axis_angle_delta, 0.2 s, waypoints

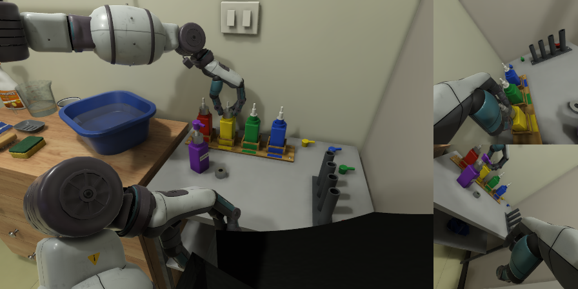R 378 -19 911, 0 -39 -92, 95 -29 12, 50, tips 22 23 154, 30 93 155, 6 93 154. L 845 155 936, 1 0 -100, -48 88 -1, 21, tips 21 -35 153, 30 -81 154, 5 -71 153. Base. Camera 163 -145 1306, 74 37 -57, 44 -90 -2

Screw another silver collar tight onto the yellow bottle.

right position: 0.0 0.0 0.0; gripper: 5.0; thumb: 0.0 0.0 0.0; index: 0.0 -0.1 0.0; middle: 0.0 0.0 0.0
left position: 0.0 -0.1 0.0; rotation: 0.04 0.04 -1.00 14.0; gripper: 0.6; thumb: 0.2 -2.0 -0.6; index: 0.0 1.6 -0.5; middle: 0.0 0.4 -0.1
base: 0.0 0.0 0.0
